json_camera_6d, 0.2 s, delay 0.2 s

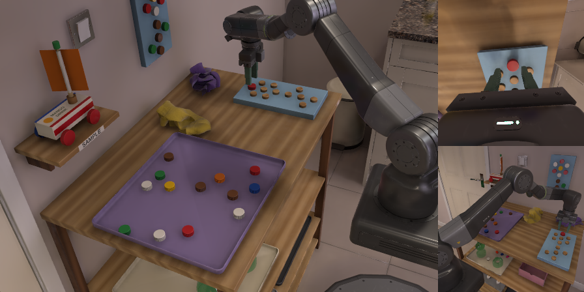R 118 -246 1685, 6 79 61, 45 -56 69, 44. Base. Camera 1750, -6 -79 -61
{"arm": {"position": [0.118, -0.246, 1.685], "rotation": [-0.891, -0.234, 0.389, 0.450, -0.564, 0.692], "gripper": 0.044}, "base": [0.000, 0.000, 0.000]}

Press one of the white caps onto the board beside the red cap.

{"arm": {"position": [0.107, -0.224, 1.600], "rotation": [-0.895, -0.228, 0.383, 0.442, -0.566, 0.696], "gripper": 0.044}, "base": [0.000, 0.000, 0.000]}
